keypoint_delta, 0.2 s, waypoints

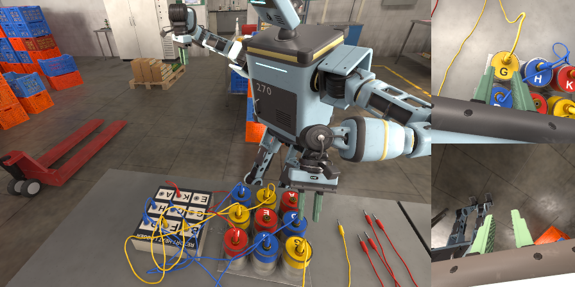R -168 272 1102, 0 100 0, -57 0 82, 26. L 225 493 344, -11 83 -54, -98 0 20, 26. Base. Camera 710, -3 58 81, 100 4 0

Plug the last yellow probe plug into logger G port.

R500500500 L541477498506511516507511517 B500500500
